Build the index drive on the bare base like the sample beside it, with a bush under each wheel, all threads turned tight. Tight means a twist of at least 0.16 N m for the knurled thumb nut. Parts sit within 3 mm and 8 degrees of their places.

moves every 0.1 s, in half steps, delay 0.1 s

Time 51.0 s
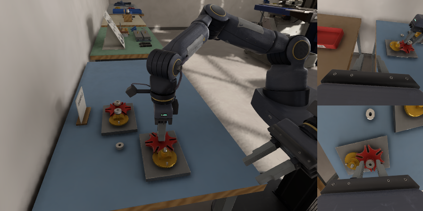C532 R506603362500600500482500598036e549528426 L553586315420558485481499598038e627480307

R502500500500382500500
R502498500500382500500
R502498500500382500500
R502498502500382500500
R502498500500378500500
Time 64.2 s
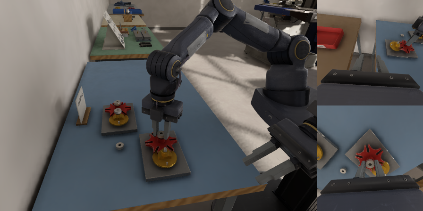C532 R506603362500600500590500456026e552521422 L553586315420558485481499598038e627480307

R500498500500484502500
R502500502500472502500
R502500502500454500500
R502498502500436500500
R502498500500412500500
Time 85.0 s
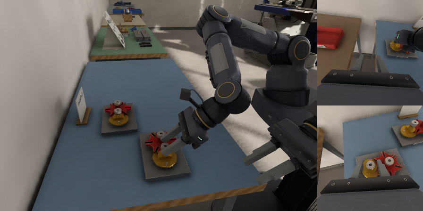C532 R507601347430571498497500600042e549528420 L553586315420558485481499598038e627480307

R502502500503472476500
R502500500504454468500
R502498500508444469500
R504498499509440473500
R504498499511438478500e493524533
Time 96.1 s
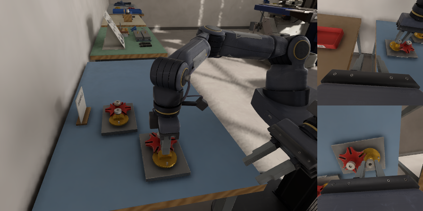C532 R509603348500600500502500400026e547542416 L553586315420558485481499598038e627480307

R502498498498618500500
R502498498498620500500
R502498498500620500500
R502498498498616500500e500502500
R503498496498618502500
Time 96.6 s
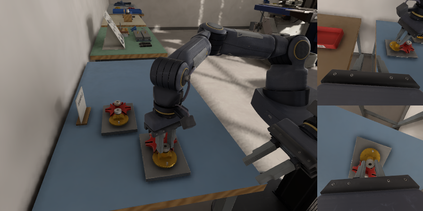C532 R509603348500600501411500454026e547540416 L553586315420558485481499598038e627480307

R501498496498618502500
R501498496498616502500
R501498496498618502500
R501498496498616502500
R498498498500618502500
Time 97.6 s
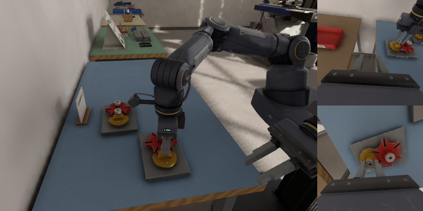C532 R509603348500600500514500599026e548536415 L553586315420558485481499598038e627480307

R498498500500620502500e502496498
R498498500500618502500
R498498500500616502500
R500498500500618502500
R500498502500614502500
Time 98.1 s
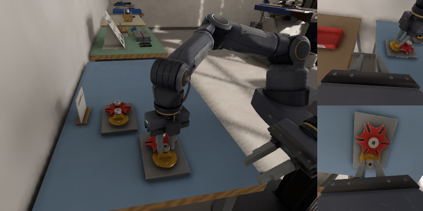C532 R509603347500600500595500531026e549534414 L553586315420558485481499598038e627480307

R500498502500598502500
R500498502500574502500
R500498502500544502500
hold
hold
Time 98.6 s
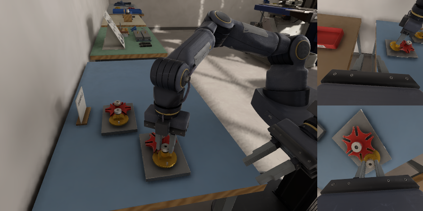C532 R509603347500600500593500464026e549531413 L553586315420558485481499598038e627480307

hold
R502498500500498500510
R502498500500494500509
R502498500500484500500
R502498502500472500500
R502498502500454500500
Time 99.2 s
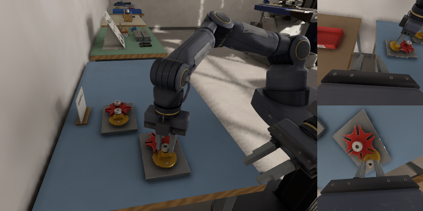C532 R509603347500600500596500473033e549531413 L553586315420558485481499598038e627480307

R502500500500436500500
R502500500500412500500
R502498502500392502500
R502498502500386502500
R502498502500382500500
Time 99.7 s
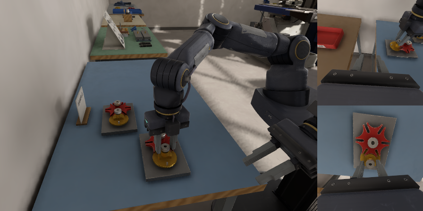C532 R509603347499600500588501547035e549533414 L553586315420558485481499598038e627480307

R502498500500382500500
R502498500500382500500
R502500500500382500500
R502500500500384500500
R502498502500382500500
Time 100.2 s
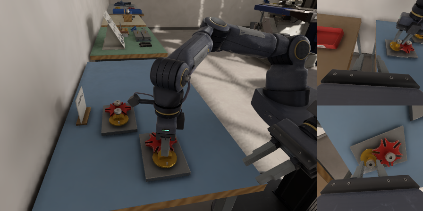C532 R509603347500600500497500600035e548536415 L553586315420558485481499598038e627480307

R502498502500382500500e497516504
R500498502500382502500
R502498500500384502500
R502498500500384500500
R502498500500380500500
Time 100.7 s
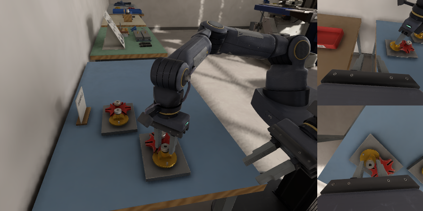C532 R509603347500600500410500543035e547538416 L553586315420558485481499598038e627480307

R502498502500382500500
R502498500500380500500
R502498500500382500500
R502500500500382502500
R502500502500380502500
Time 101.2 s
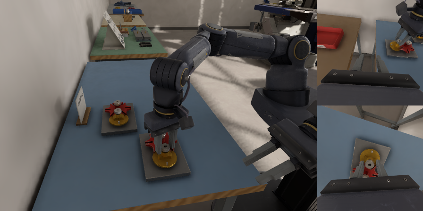C532 R509603347500600500421500438035e547540416 L553586315420558485481499598038e627480307

R502498502500384500500
R502498500502382500500
R502498500502382500500
R502498500500380500500
R502498502500384500500
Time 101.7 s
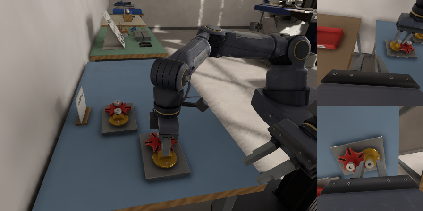C532 R509603347500600500519500402035e547542416 L553586315420558485481499598038e627480307

R502498502500402500500
R502498500500424500500e500512500
R502500500500456502500
hold
R502498502500498500500
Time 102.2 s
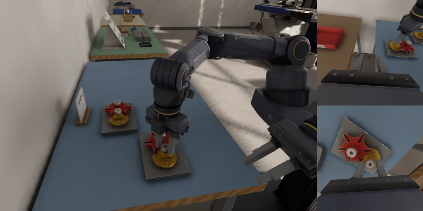C532 R509603347499600500577500436035e546543417 L553586315420558485481499598038e627480307

hold
hold
R502498500500502500484
R502498502500506500500
R502498502500516500500
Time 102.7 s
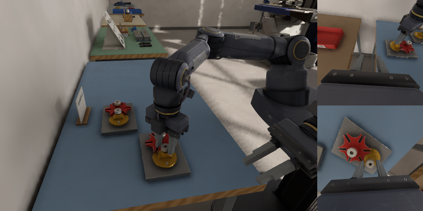C532 R509603347500600500576500435035e546543417 L553586315420558485481499598038e627480307

R502498502500528500500
R500498502500544500500
R500498502500564500500
R502498502500588502500
R502498500500608502500
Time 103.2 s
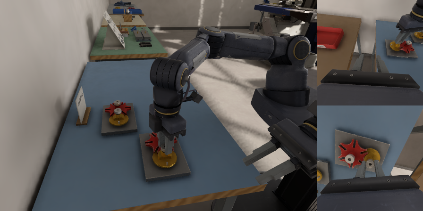C532 R509603348500600500543500410025e546543416 L553586315420558485481499598038e627480307

R502498500500614500500
R502498500500618500500
R502498500500618500500
R502498500500616500500
R500498500500618500500
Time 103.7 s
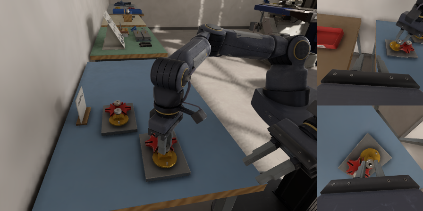C532 R509603348500600500441500419025e547541416 L553586315420558485481499598038e627480307

R500498500500620500500e501500494
R500498500500618500500
R500498500498620502500
R500498500500620502500
R500498500500618500500
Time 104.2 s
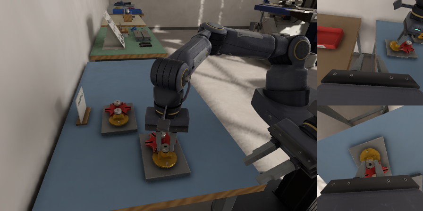C532 R509603348500600500401500517025e547539416 L553586315420558485481499598038e627480307

R500498500500616502500
R498498500500616502500
R498498500500618502500
R498498500500618502500e501498496
R498498500500616502500
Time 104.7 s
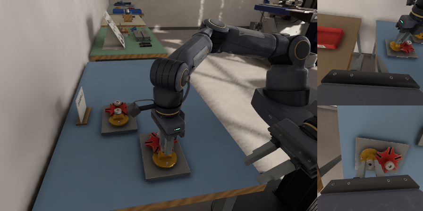C532 R509603348501600500470500595025e548537415 L553586315420558485481499598038e627480307

R498498500500618502500
R498498500500620502500
R498498502500618502500
R498498502500618502500
R498498502500618502500
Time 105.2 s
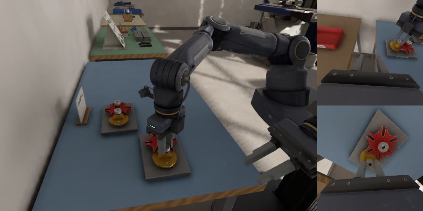C532 R509603348500600500571500570025e548535415 L553586315420558485481499598038e627480307

R500498502500618500500
R500498502500614500500
R500498502502600500500
R500498502502576500500
R500498502500542502500
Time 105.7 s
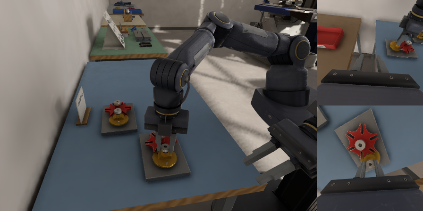C532 R509603347500600500598500478025e549532414 L553586315420558485481499598038e627480307

hold
hold
hold
R500498502500498500510
R500498502500494500500
R500498502500484502500e496510501
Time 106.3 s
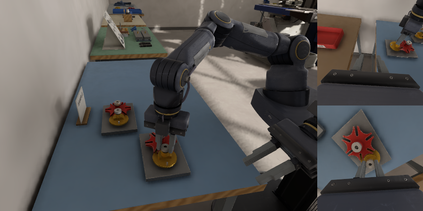C532 R509603347500600500594500467025e549531414 L553586315420558485481499598038e627480307

R502498502500472502500
R504500501500454500500
R502500500500436500500
R502500502502412500500
R502498502502392500500
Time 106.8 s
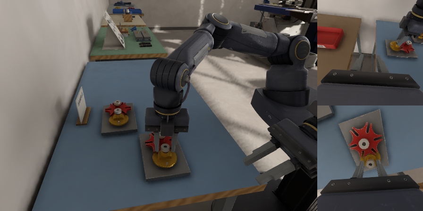C532 R509604348500600500600500508035e549533414 L553586315420558485481499598038e627480307

R502498500500382500500
R502498500500382500500
R502498500500382500500
R502498502500384500500
R500498502500382500500
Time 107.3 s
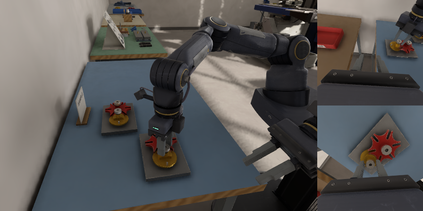C532 R509603348500600500528500596035e548536415 L553586315420558485481499598038e627480307

R500500502500384500500
R502500502500382500500
R502498502500382502500
R502498500500382500500
R502498500500382500500
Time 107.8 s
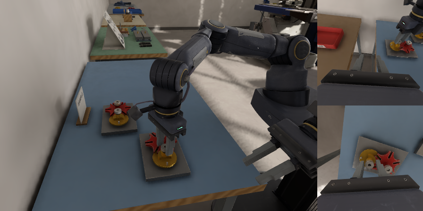C532 R509603348500600500435500576035e547538416 L553586315420558485481499598038e627480307

R502498500500384500500
R502498500500382500500
R502498500500382500500
R502498502500380500500
R502498502500382500500
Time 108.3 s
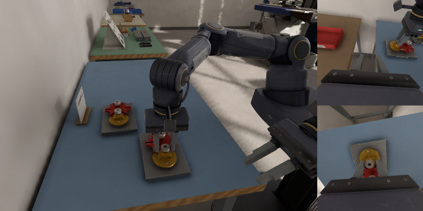C532 R509603348500600500402500478035e547540416 L553586315420558485481499598038e627480307

R502500500500382500500
R502500500500382500500
R502498502500384500500e498516502
R502498502500382500500
R502500502500382500500
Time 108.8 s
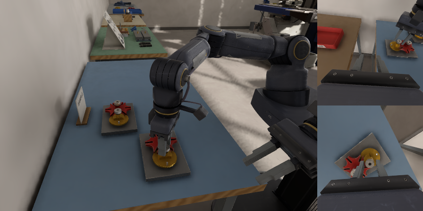C532 R509603348500600500476500403035e547542416 L553586315420558485481499598038e627480307

R502498500500382500500
R502498500500386500500
R502498500500402500500
R502498500500426500500
R502498500500458502500
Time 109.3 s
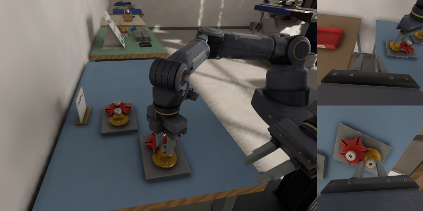C532 R509603348500600500568500427035e546543416 L553586315420558485481499598038e627480307

hold
hold
R502498500500502500484
R504498499500506500500
R504498499500516500500
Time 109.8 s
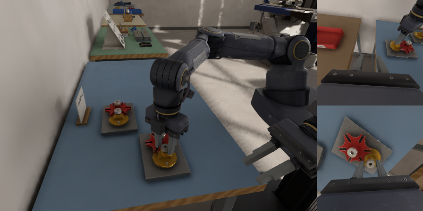C532 R509603348500600500576500435035e546543417 L553586315420558485481499598038e627480307

R504498501500528500500
R502498500500544500500
R502498500500564500500
R502498500500588500500
R504498501500608500500
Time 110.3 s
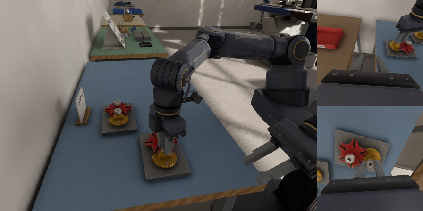C532 R509603348500600500543500410026e547543416 L553586315420558485481499598038e627480307

R504498501500618500500
R504500501500618500500
R504500501500616500500e500504498
R502500498500616500500
R502500498500620500500
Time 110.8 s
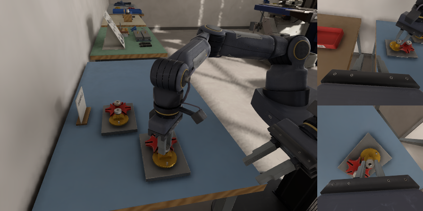C532 R509603348500600501441500419026e547541416 L553586315420558485481499598038e627480307

R502500498500620502500
R502500498500620502500
R502500498498616502500
R500500498498618502500
R500498498498618500500
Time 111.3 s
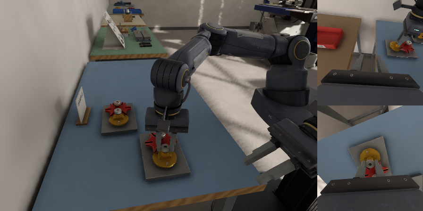C532 R509604348500600501401500516026e547540416 L553586315420558485481499598038e627480307

R500498498500620500500
R502500500500618502500
R502500500500616502500
R502500500500616500500
R502500500500618500500
